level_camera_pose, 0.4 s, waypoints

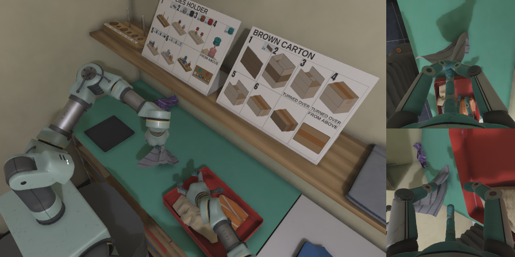R 44 924 579, -28 54 79, -38 70 -61, 59, tips 0 -38 147, 32 19 147, -32 18 147. L -107 812 693, -10 94 32, 38 -26 89, 0, tips 0 6 148, 5 -3 148, -8 -6 148. Base. Camera 1043, 4 71 70, 100 -6 0
R511731395472554579462570439059t500500500i500500500m500500500 L473703423490594532538474589000t500500500i500500500m500500500 B500500500

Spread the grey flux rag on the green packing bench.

L473703423490594532538474589042t500472480i466519468m536523468
